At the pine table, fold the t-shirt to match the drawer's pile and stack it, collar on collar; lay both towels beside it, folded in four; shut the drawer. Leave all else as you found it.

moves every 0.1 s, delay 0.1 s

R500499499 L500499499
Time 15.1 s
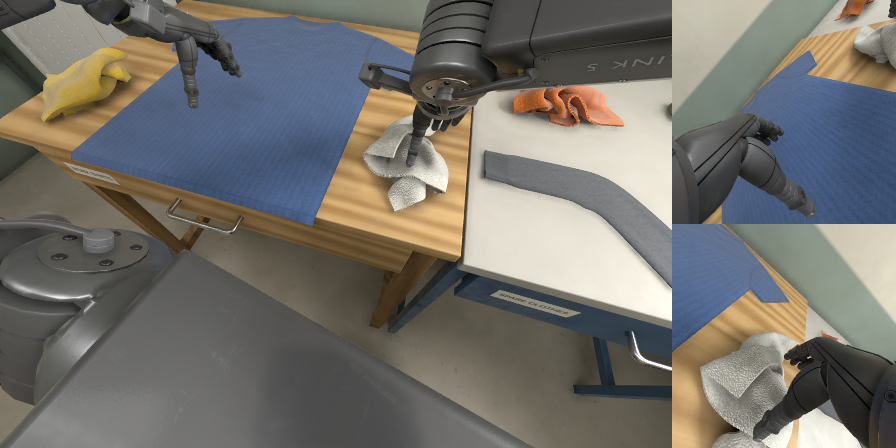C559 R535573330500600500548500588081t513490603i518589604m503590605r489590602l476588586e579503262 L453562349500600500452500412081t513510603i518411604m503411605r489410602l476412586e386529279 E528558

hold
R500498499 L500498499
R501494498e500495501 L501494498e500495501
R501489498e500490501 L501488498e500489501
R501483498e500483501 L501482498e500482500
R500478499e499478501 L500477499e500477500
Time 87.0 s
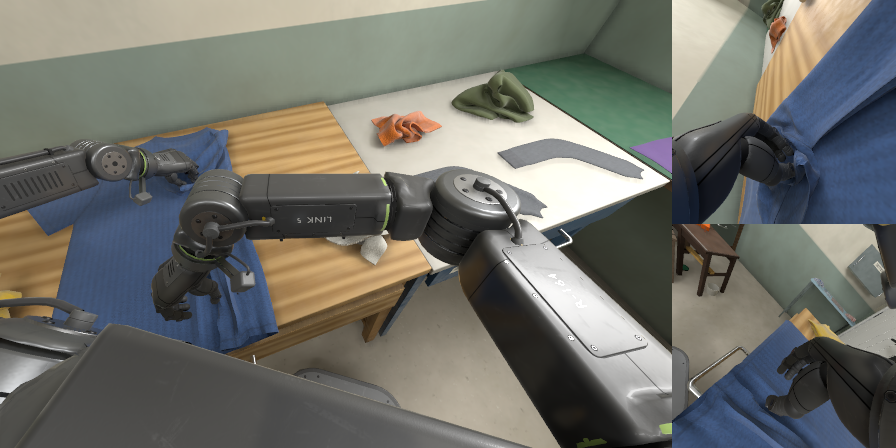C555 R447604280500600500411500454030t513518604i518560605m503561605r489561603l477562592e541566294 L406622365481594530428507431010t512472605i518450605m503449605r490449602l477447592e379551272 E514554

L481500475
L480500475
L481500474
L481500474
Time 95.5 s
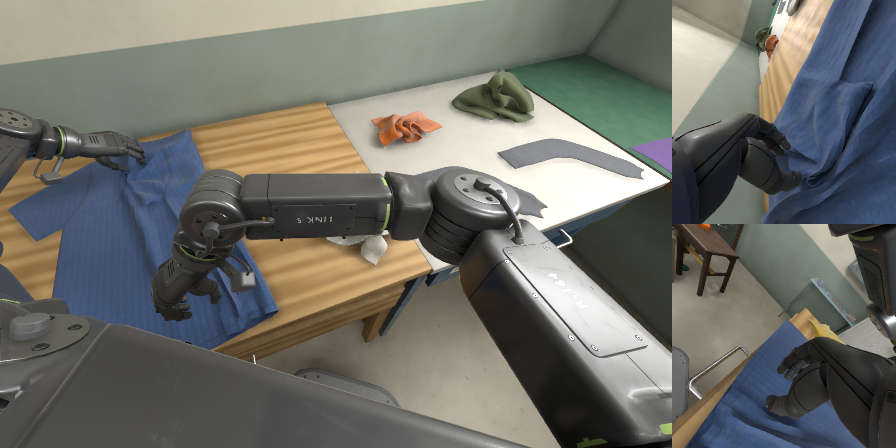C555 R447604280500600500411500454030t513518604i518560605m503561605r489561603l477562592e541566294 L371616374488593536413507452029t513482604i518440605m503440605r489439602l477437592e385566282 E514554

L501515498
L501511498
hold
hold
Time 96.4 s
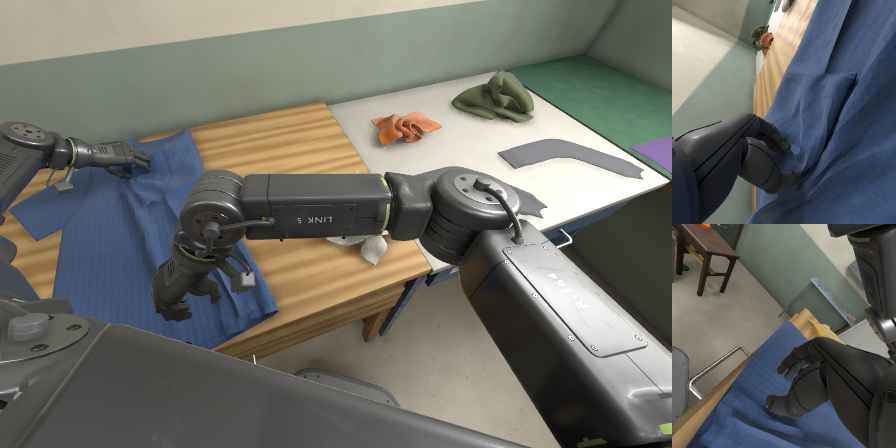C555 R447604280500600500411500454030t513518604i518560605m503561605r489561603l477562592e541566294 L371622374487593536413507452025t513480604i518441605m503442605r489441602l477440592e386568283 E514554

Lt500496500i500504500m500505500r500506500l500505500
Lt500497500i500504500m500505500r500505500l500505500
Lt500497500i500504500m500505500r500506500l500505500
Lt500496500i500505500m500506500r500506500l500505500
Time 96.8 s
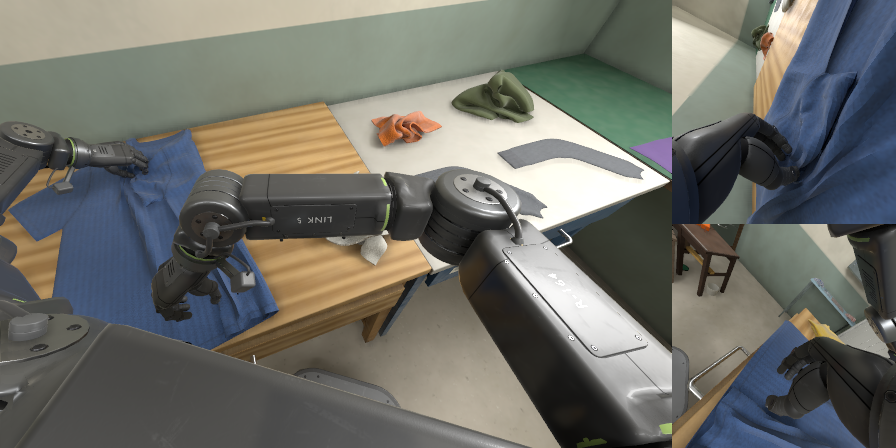C555 R447604280500600500411500454030t513518604i518560605m503561605r489561603l477562592e541566294 L371622374487593536413507452015t513475604i518446605m503448605r489448602l477446592e386568283 E514554

Lt500496500i500505500m500506500r500506500l500505500
Lt500496500i500505500m500506500r500506500l500506500
Lt500496500i500505500m500506500r500506500l500506500
Lt500496500i500505500m500506500r500506500l500506500
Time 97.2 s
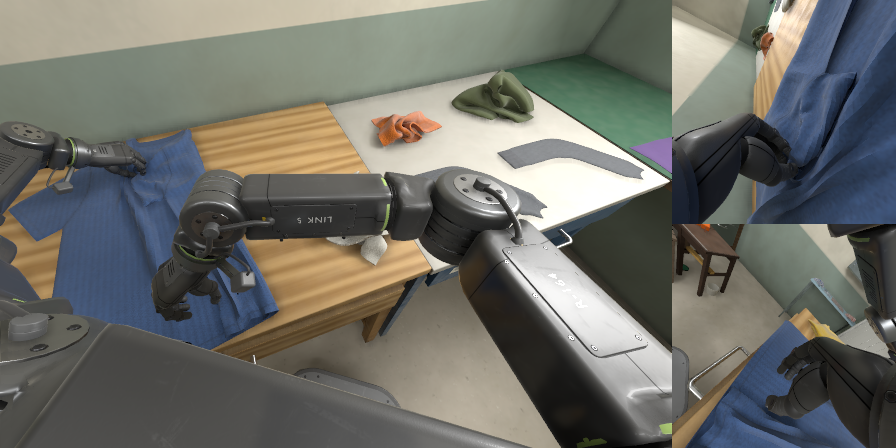C555 R447604280500600500411500454030t513518604i518560605m503561605r489561603l477562592e541566294 L371622374487593536413507452005t513471604i518452605m503455606r489455603l476452592e386568283 E514554

Lt500495500i500505500m500506499r500506499l501506500
Lt500495500i500506499m500505499l501505500
Lt500494500i500506499
Lt500492499i500506498r500501500
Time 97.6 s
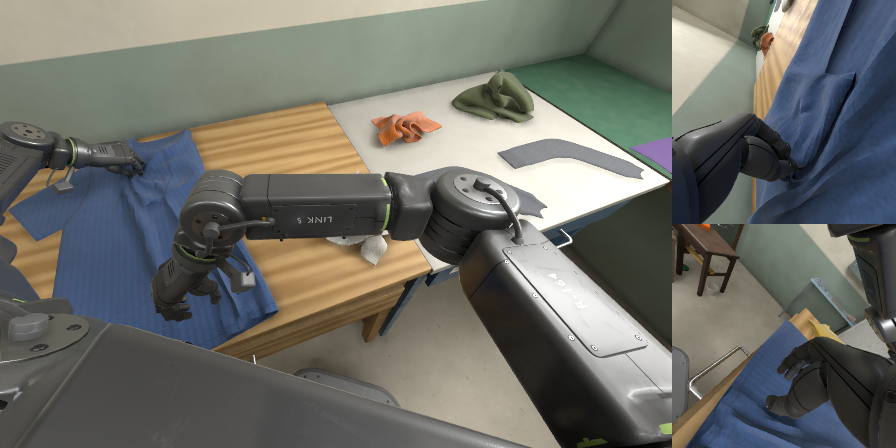C555 R447604280500600500411500454030t513518604i518560605m503561605r489561603l477562592e541566294 L371622374487593536413507452000t513469605i518456606m503459606r489461602l477459592e386568283 E514554

Lt501490497m501504498
Lt502476490i498512495m501508496
Lt505466482i497518492m502511494
Lt505463479i498521490m502512493
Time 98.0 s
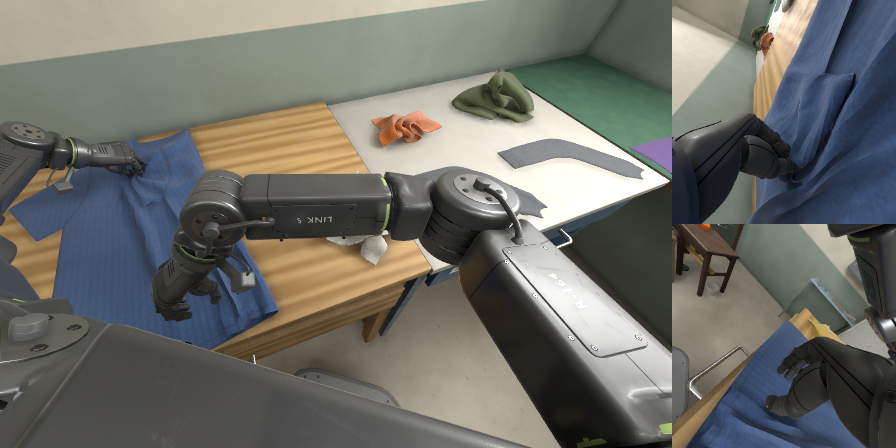C555 R447604280500600500411500454030t513518604i518560605m503561605r489561603l477562592e541566294 L371622374487593536413507452000t512467605i517456606m502460606r489462602l477460592e386568283 E514554

hold
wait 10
L505491500
L508484501
L511478502
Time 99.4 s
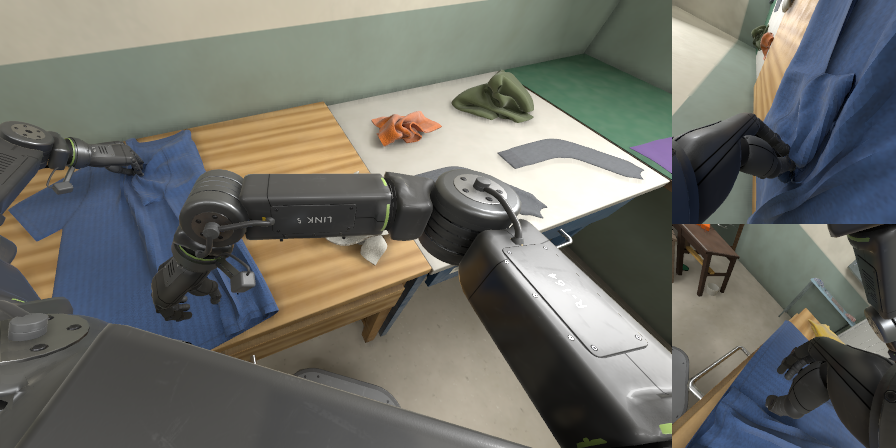C555 R447604280500600500411500454030t513518604i518560605m503561605r489561603l477562592e541566294 L371621374487593536413507452000t512466605i518456606m502461606r489462602l477460592e386567283 E514554

L511477502
L511476502
L511478502
L508483501
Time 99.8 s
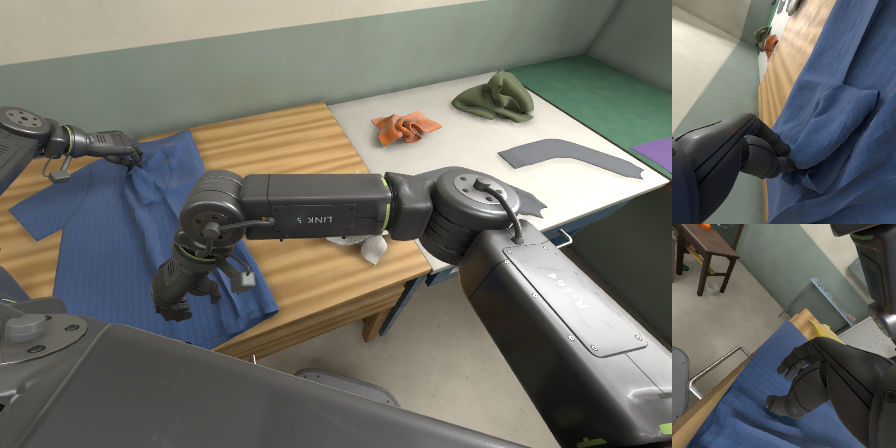C555 R447604280500600500411500454030t513518604i518560605m503561605r489561603l477562592e541566294 L375614375487593536413506452000t512466605i518456606m502461606r489462602l477460592e384564282 E514554

L505490500
hold
hold
hold
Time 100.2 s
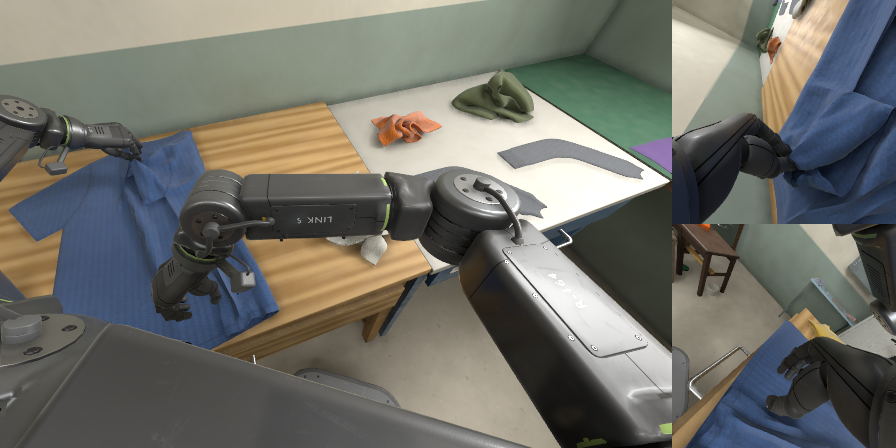C555 R447604280500600500411500454030t513518604i518560605m503561605r489561603l477562592e541566294 L376611376487593536413506452000t512466605i518456606m502461606r489462602l477460592e384563281 E514554

hold
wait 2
R506498501 L513490503502498500500
R512497503 L525481507503497500500
R517496505 L535473509503496499500
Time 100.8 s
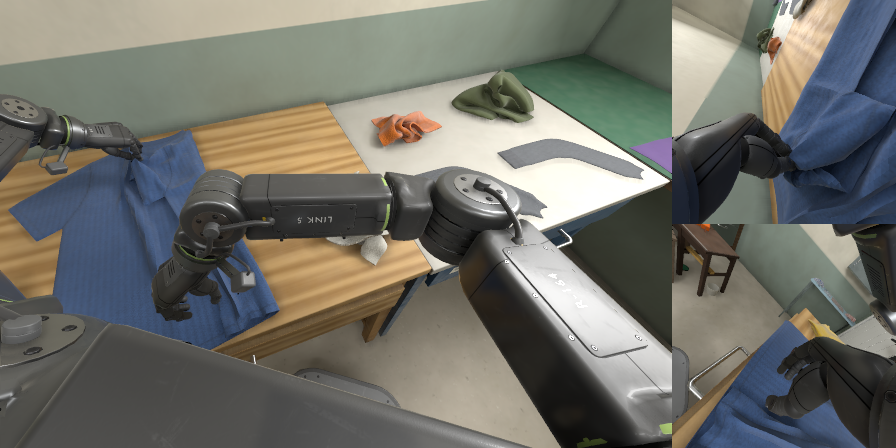C555 R448604280500600500411500454030t513518604i518560605m503561605r489561603l477562592e542566294 L377610376487592536413507451000t512466605i518456606m502461606r489462602l477460592e384563281 E514554

R519496505e516494503 L538470510504496499500
R519496505e517487504 L539470511504495499500
R518496506 L539470512504495499500
R518496506 L538471512504495499500
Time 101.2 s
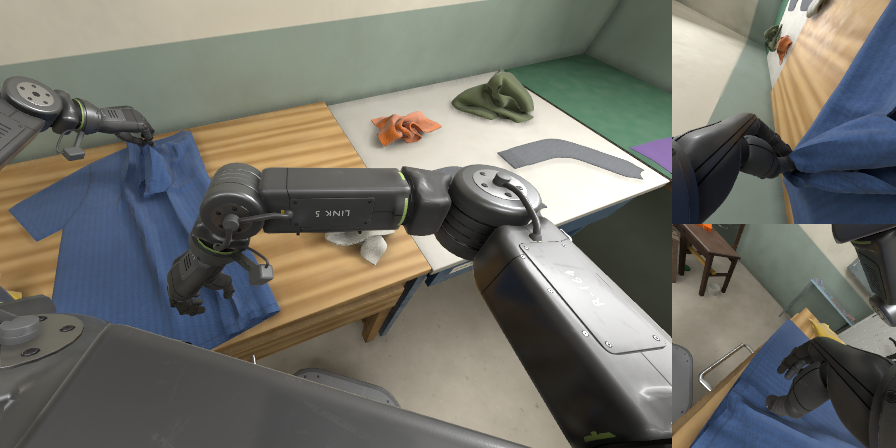C555 R453603282499600500411500455030t513518604i518560605m503561605r489561603l477562592e547565295 L389601380486591539415509447000t512466605i518456606m503461606r489462602l477460592e382560279 E514554

R519496506 L539472512504495499500
R522497507 L540479512503495500500
R525499509 L542488513501495501500
R527500510 L544495514500496502500
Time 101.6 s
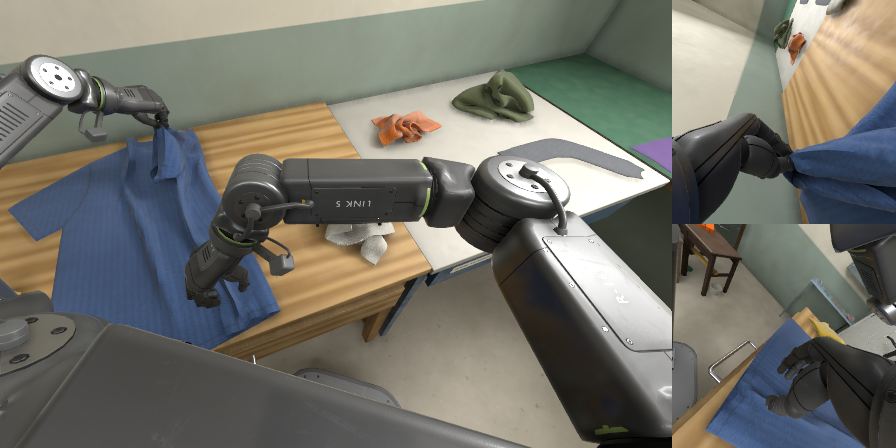C555 R459602285499600500411500454030t513518604i518560605m503561605r489561603l477562592e553562296 L401593384484590541419511443000t512466605i518456606m503461606r489462602l477460592e383559281 E514554

R528501511 L544497515500495502500
R528501511 L544498515500495503500e516507524
R528502511 L544498515500495503500e518508524
R528502511 L544498515500495503500
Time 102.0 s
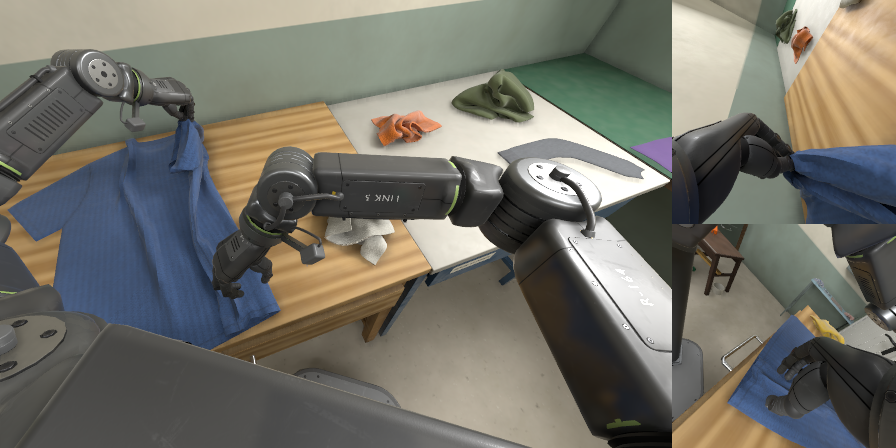C555 R468602289499600500411499455030t513518604i518560605m503561605r489561603l477562592e562563295 L415592389480590539422509438000t512466605i518456606m503461606r489462602l477460592e388563288 E514554

R528502511 L544499514500495503500
R528501511 L541505514
R528501511 L538512512
R528501511 L536517512
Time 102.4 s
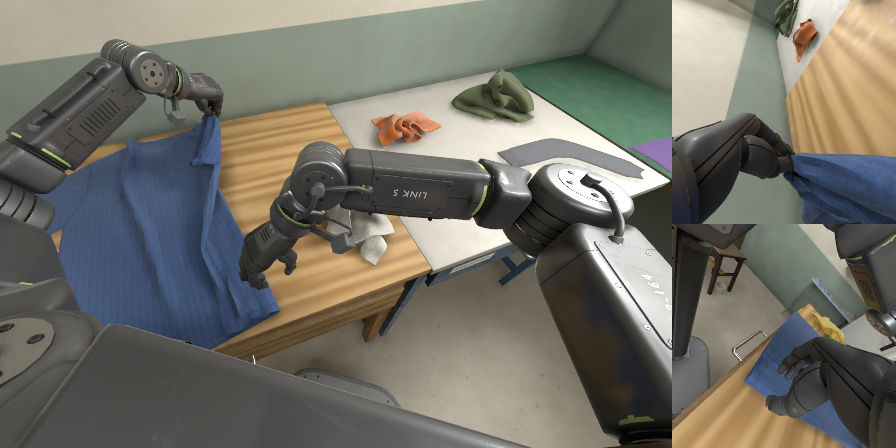C555 R477603293499600500411499454030t513518604i518560605m503561605r489561603l477562592e570564294 L429592394474589537425506434000t512465605i518456606m503461606r489462602l477460592e394566296 E514554

R528502511 L535519511
R528502511 L535520511
R529501511 L535520511
R528501511 L536520511
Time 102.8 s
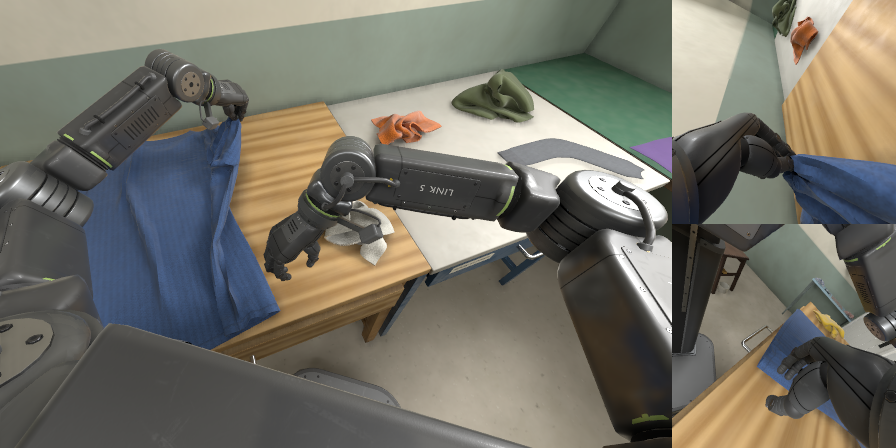C555 R486604297499600500411499455030t513518604i518560605m503561605r489561603l477562592e577565291 L440598399474589537425506434000t512465605i518456606m503461606r489462602l477460592e401570302 E514554

R527501510 L535520511
R519501507 L535520511
R511500503 L534519511
L530517510
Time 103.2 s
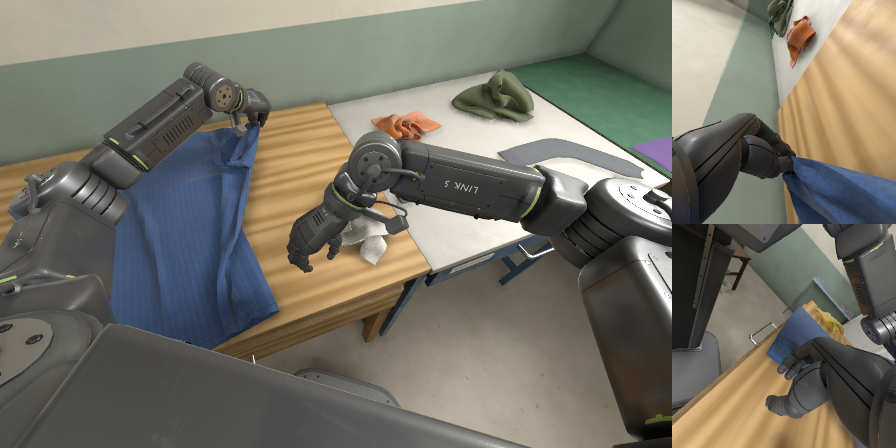C555 R494604300499600500411499455030t513518604i518560605m503561605r489561603l477562592e584565289 L451606403474589537425506434000t512465605i518456606m503461606r489462602l477460592e409574307 E514554

L525514508
L522512506
L521511506
L521511506
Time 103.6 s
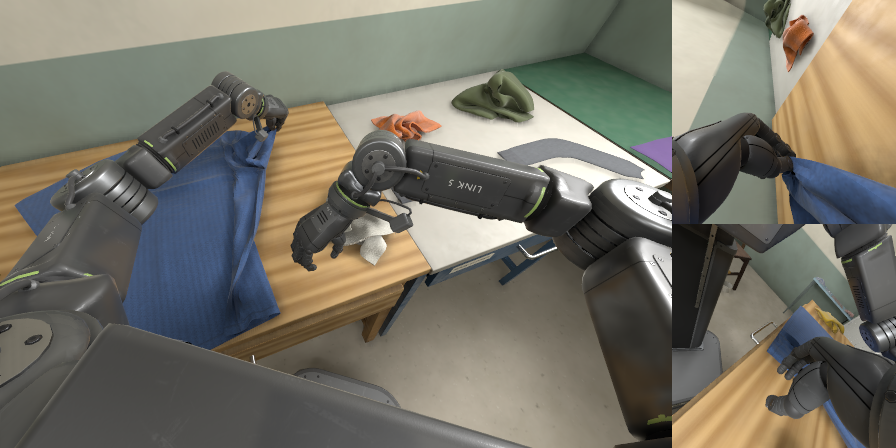C555 R495604300500600500411500454030t513518604i518560605m503561605r489561603l477562592e584565288 L460611406474589537425506434000t512465605i518456606m503461606r489462602l477460592e417577311 E514554

L520511506
L520510506
L519510505
L514507503
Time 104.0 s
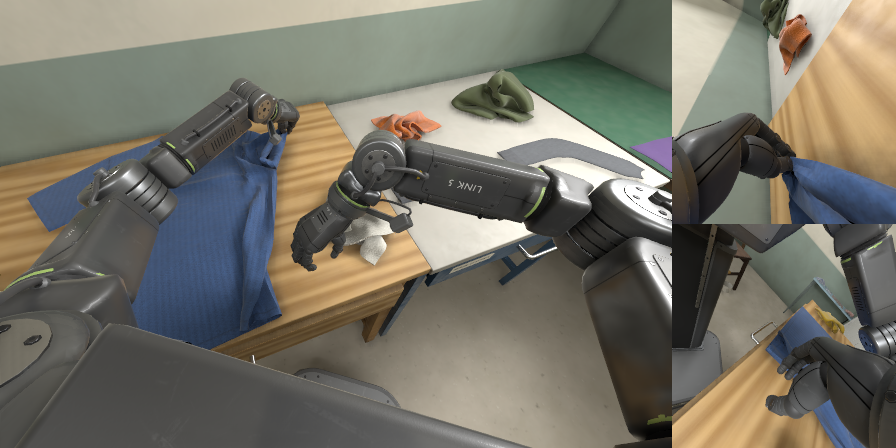C555 R495604300500600500411500454030t513518604i518560605m503561605r489561603l477562592e584565288 L467615409474589537425506434000t512465605i518456606m503461606r489462602l477460592e423578313 E514554

L508503501
hold
hold
hold
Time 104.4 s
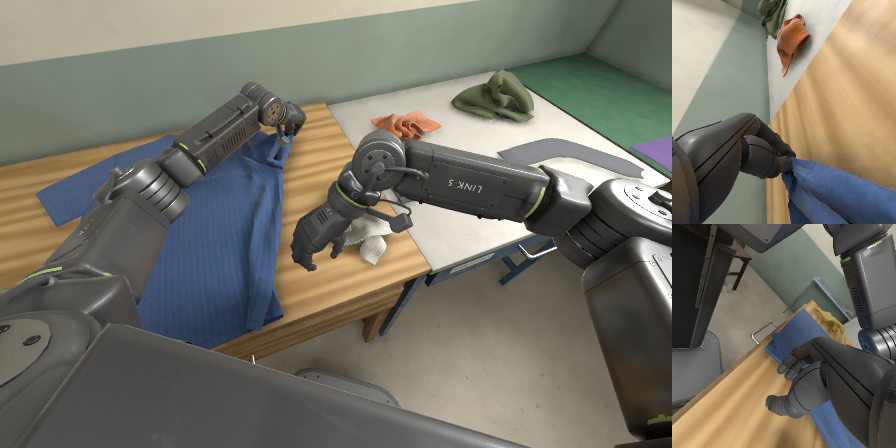C555 R495604300500600500411500454030t513518604i518560605m503561605r489561603l477562592e584565288 L470617410474589538425506434000t512465605i518456606m503461606r489462602l477460592e427579314 E514554

hold
R501500499 L502503499
L502507500
L503511500
L503512500
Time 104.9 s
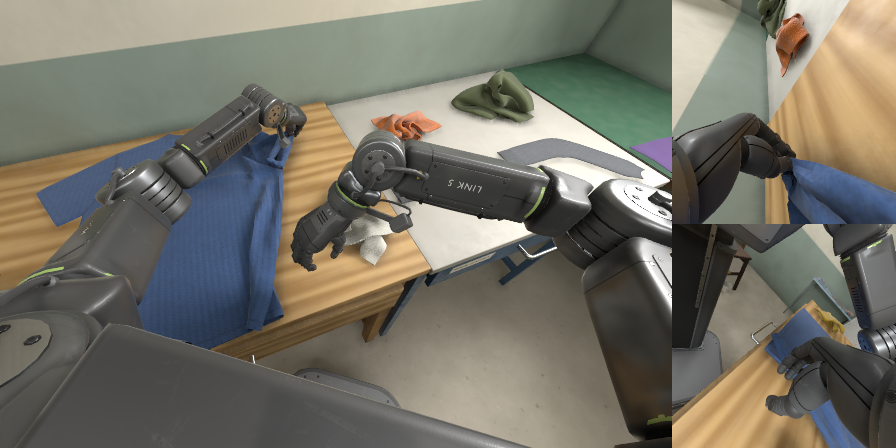C555 R495604301500600500411500454030t513518604i518560605m503561605r489561603l477562592e584565289 L470619410474589538425506434000t512465605i518456606m503461606r489462602l477460592e427579314 E514554

hold
L501504499
hold
hold
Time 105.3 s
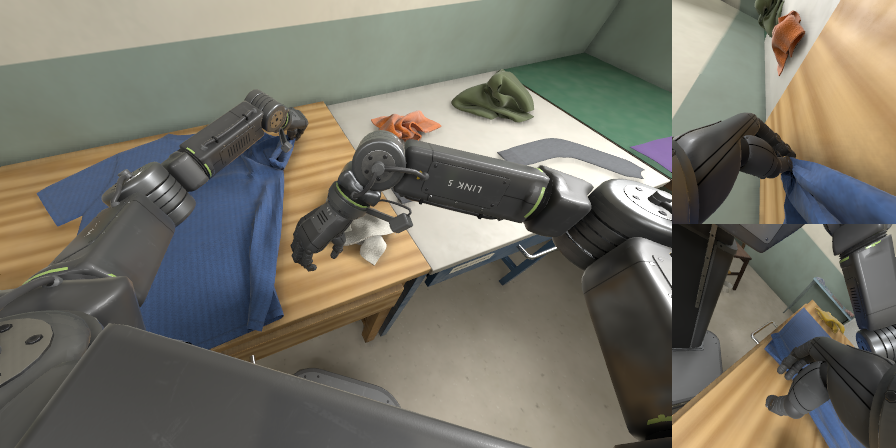C555 R495604301500600500411500454030t513518604i518560605m503561605r489561603l477562592e584565288 L471622410474589538425506434000t512465605i518456606m503461606r489462602l477460592e428580314 E514554

L501499499
hold
R497500497 Lt505470483i498518491m502507495r500498501l499498500
R490502493 Lt503487493i499503498m501496498r500493500l498491501
R484504489 Lt501509499i500490499m500483500r498481501l499482501
R481505487 Lt501518500i500485499m501483500r499481500l500482500
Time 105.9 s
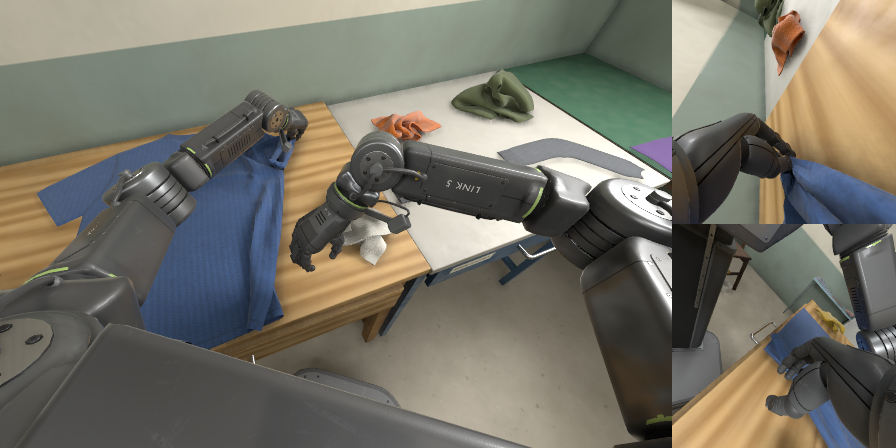C555 R494604300500600500411500455030t513518604i518560605m503561605r489561603l477562592e583565289 L471622410474589538425506434000t512465604i518455606m502460605r489460602l476457592e428581314 E514554

R480505487 Lt501521501i500485499m501486499r500486500l501487499
R479505486 Lt500513501m501490500r501492499l501495499
R479505486 Lt500504500i500497500m501495500l501496499
R479505486 Lr501498500
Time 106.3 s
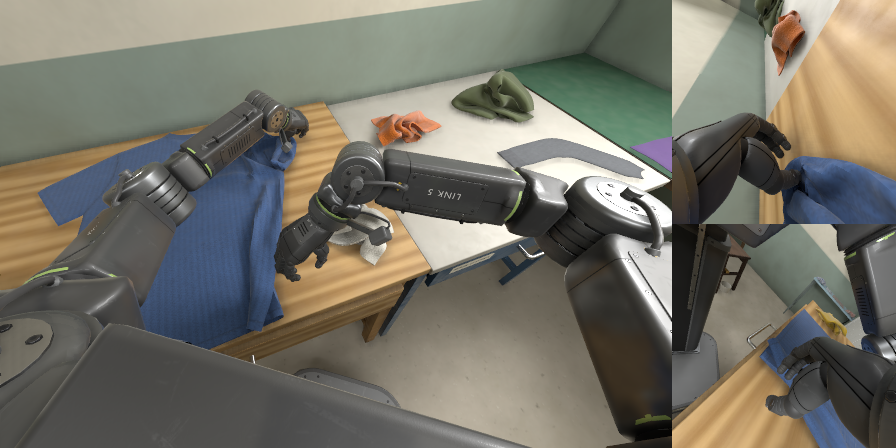C555 R487606296500600500411500454030t513518604i518560605m503561605r489561603l477562592e578566291 L471622410474589538425506434029t513483604i518439605m503442605r489441602l476440592e429581314 E514554

R480505486 L501494499t500499500
R480505487 L503486499
R480505486 L504478500
R479505486 L504474500e501487505
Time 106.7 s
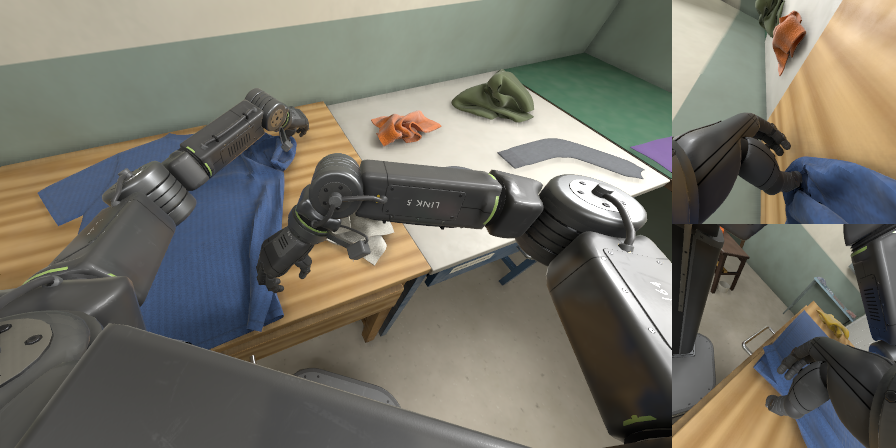C555 R480608292500600500411500454030t513518604i518560605m503561605r489561603l477562592e573567292 L471620410474589538425506434030t513482604i518439605m504439605r490439602l477437591e429580314 E514554

R479505486 L499473498
R479505486 L490473495
R480506487 L482473493
R479506486 L476474491
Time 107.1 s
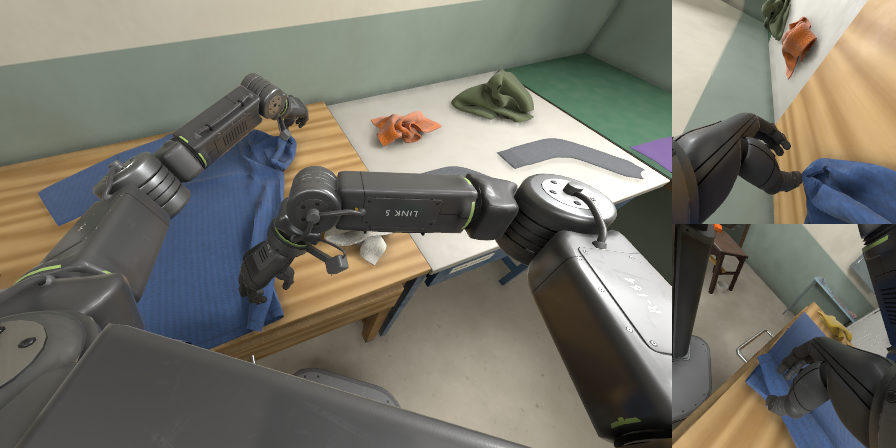C555 R473610288500600500411500454030t513518604i518560605m503561605r489561603l477562592e566568294 L471612410474589538425506434030t513482604i518439605m504439605r490439602l477437591e427576315 E514554

R479505486 L475474491
R480505486 L474474491
R484504488 L479478492
R490502492 L487486494
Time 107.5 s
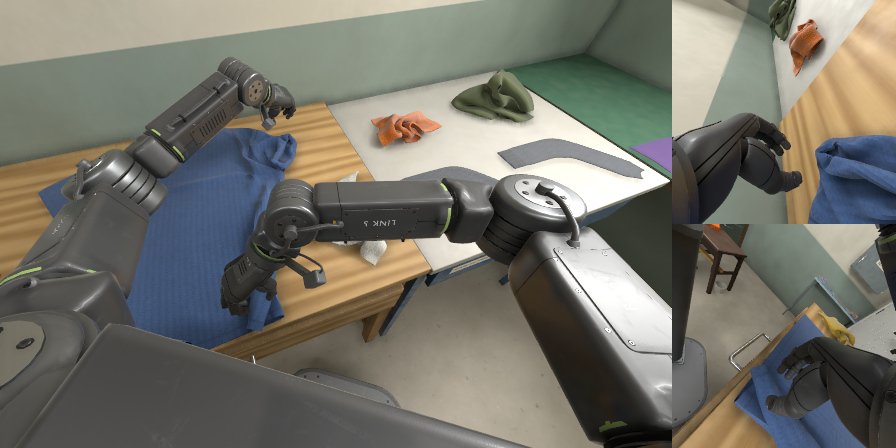C555 R466612284500600500411500454030t513518604i518560605m503561605r489561603l477562592e560569294 L463604408474589538425507434030t513482604i518439605m504439605r490439602l477437591e419573313 E514554

hold
L499497498
hold
hold
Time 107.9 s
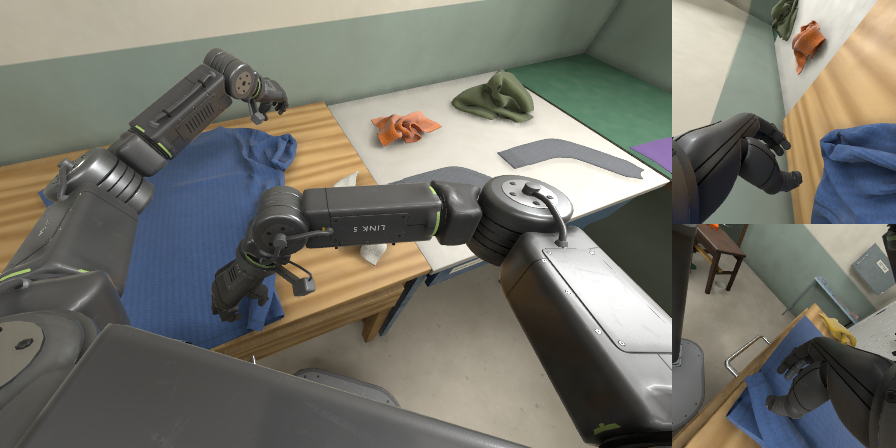C555 R464613282500600500411500454030t513518604i518560605m503561605r489561603l477562592e557569294 L459601407474589538425506434030t513482604i518439605m504439605r490439602l477437591e417572312 E514554

R500504498t500501500m500499500r500498500l500499500 L502506499499505500500t500499500r500503500l500503500
R499508498t500508499i500497500m500498500 L504515499499510499500t500492499i500504500m500502500
R499511498t500502500i500499500m500499500e498510498 L506521499498513498500t500498500i500502500
R499512497t500508498i500496499m500497499l500499500e497516496 L507524499498514498500t500494499i500503500
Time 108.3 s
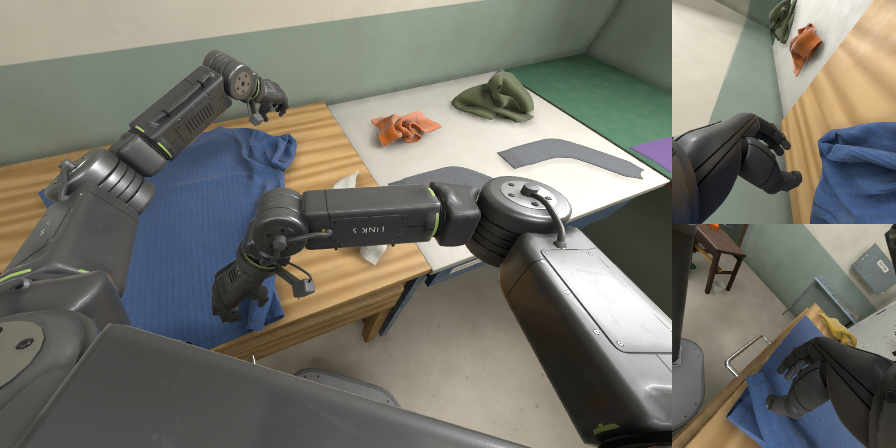C555 R463614282500600500411500454028t513519604i518560605m503560605r489560603l477562592e557570294 L460602407476589538422506437028t513481604i518440605m504440605r490441602l477439591e417573312 E514554

R499512497t500498501i500501500m500499500e498518495 L507524500498515498500t501487497i499507499m500504499
R499511497i500501500e497518495 L507523499498514498500t500501500i499500500m500501500
R499509497 L505521499499510499500i500498500
R500508498 L503519499499506500500
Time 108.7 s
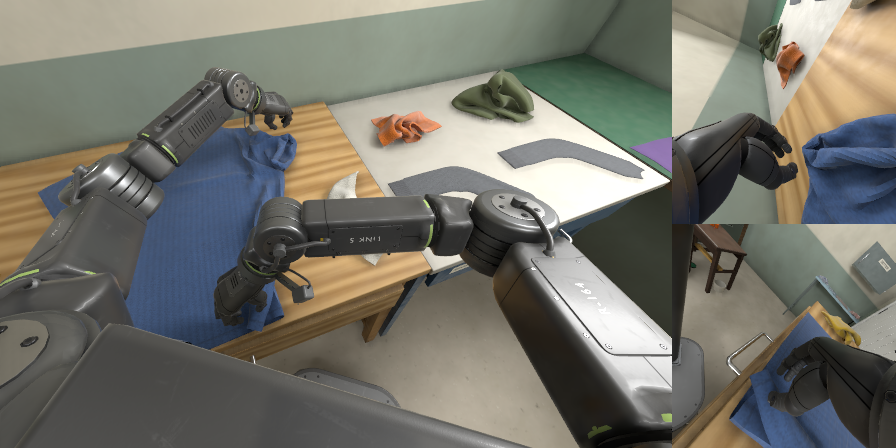C555 R463618282500600500411500454024t513521604i518558605m503559605r489559603l477561592e556575293 L462611407485591539413506451014t513471603i517446605m504443605r490442602l477440591e419575312 E514554

R500506498e499509497 L501517499
R501506499e499511496 L501516498
R501505499e499513495 L501515498
R501505499e499513495 L501515498
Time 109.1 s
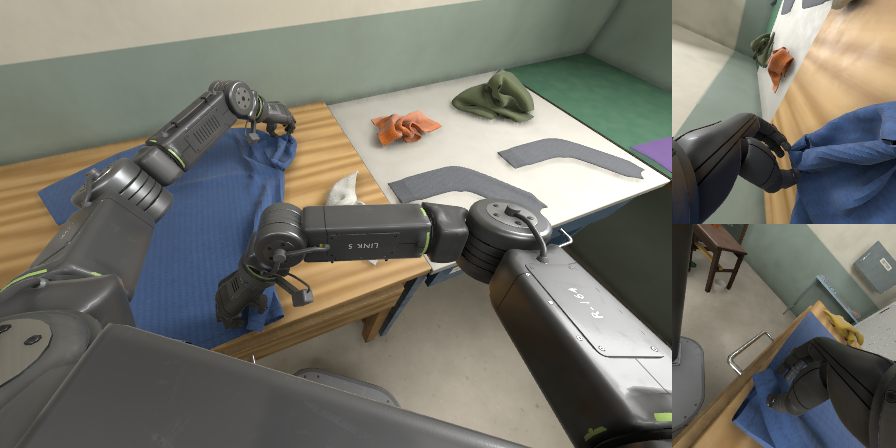C555 R463620281500600500411500454026t513520605i518559605m503559605r489559603l477561592e556578292 L463617407487591539411506455024t513479604i518442605m504442605r490442602l477440591e421578312 E514554

Re499510496 L501510499
R501502499 L501505499
hold
hold
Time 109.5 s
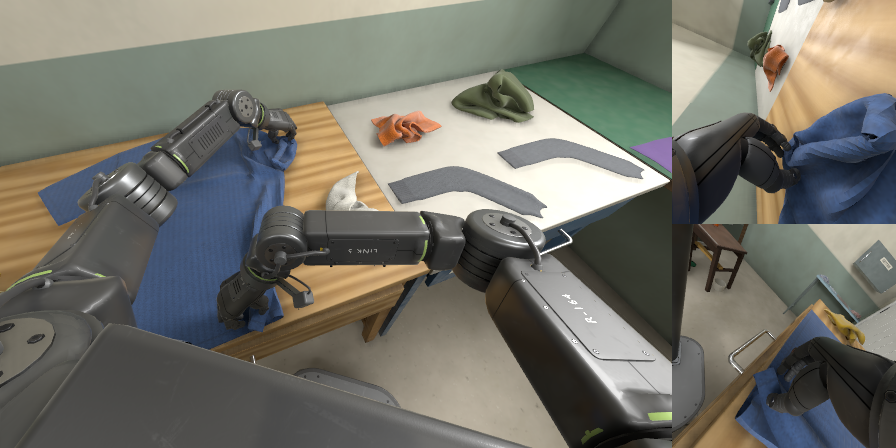C555 R463622281500600500411500454026t513520605i518559605m503559605r489559603l477561592e556581291 L463621407487591539411506455024t513479604i518442605m504442605r490442602l477440591e422579312 E514554

hold
Rt500504500i500499501m500497500r500496500l500497500 Lt500499500i500502500m500502500r500503500l500503500
Rt500506500i500496501m500495500r500494500l500495500 Lt500496500i500504500m500504500r500505500l500505500
Rt500506500i500496500m500495500r500494500l500495500 Lm500505500r500505500
Rt500506500i500493500m500495500r500494500l500495500 Li500504500m500505500r500505500l500505500
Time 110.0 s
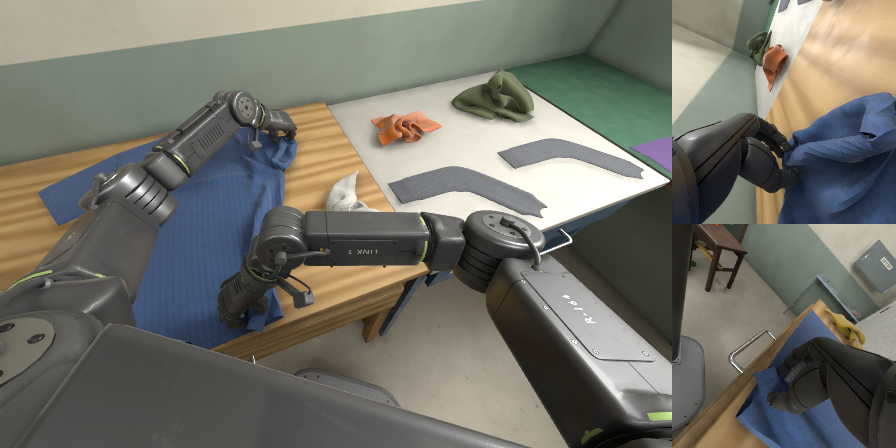C555 R463622281500600500411500454022t513523605i518558606m503556605r489556603l476558592e556582291 L463621407487591539411506455021t513478604i518443605m504444605r490444602l477442592e422579312 E514554

Rt500506500i500493500m500495500r500494500l500495500 Lt500497500i500504500m500505500r500505500l500505500
Rt500506500i500494500m500495500r500494500l501495500 Li500504500m500505500r500505500l500505500
Rt500506500i500493500m500495500r500494499l501495500 Lt500497500i500504500m500505500r500505500l500505500
Rt500507500i500493500m500495500r500494499l500495500 Lt500497500i500505500m500505500r500505500l500505500
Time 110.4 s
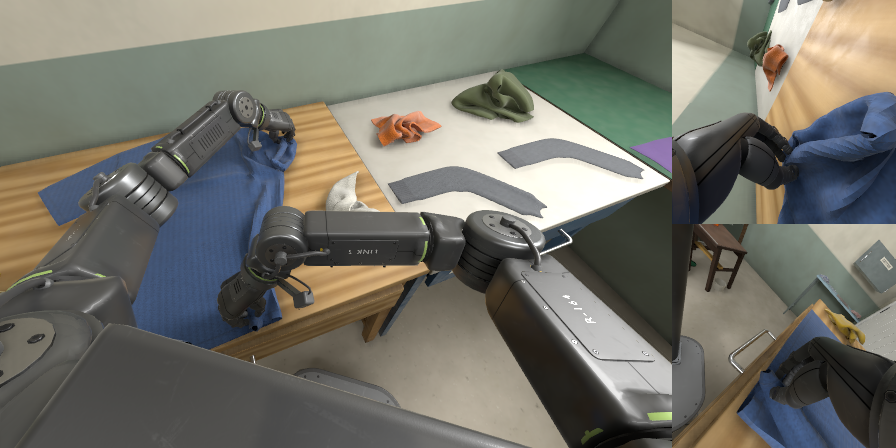C555 R463622281500600500411500454009t513529605i518550606m503550605r489549603l476552592e556582291 L463621407487591539411506455012t513474604i518448605m504450605r490450602l477449592e422579312 E514554

Rt500507499i500493499m500494499r500494500l500495500 Lt500497500i500505500m500505500r500505500l500505500
Rt500509499i500491498m500494500r500495500l500495500 Lt500496500i500505500m500505500r500506500l500505500
Rt500508499i500491498m501494500r500495500l500495500 Lt500496500i500505500m500505500r500506500l500505500
Rt500506498m501493499l500495500 Lt500496500i500506500m500505500r500505500l500505500
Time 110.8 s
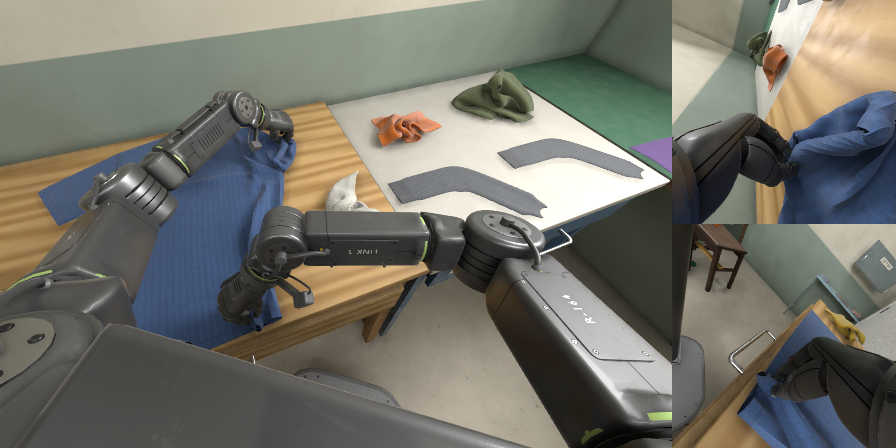C555 R463622281500600500411500454002t512531606i518546606m503546606r489542602l477546592e556582291 L463621407487591539411506455004t513471604i518453606m504456605r490456603l476455592e422579312 E514554

Rt501515496i498494498m501495498l500495500 Lt500495500i500506499m500505500l501504500
Rt503530489i497488495m500492495 Lt500494500i500507498
Rt505541480i497481491m501490493 Lt500495500i500505499m500502499
Rt506543477i498478489m501488493 Lt501483494i499510496m500506496
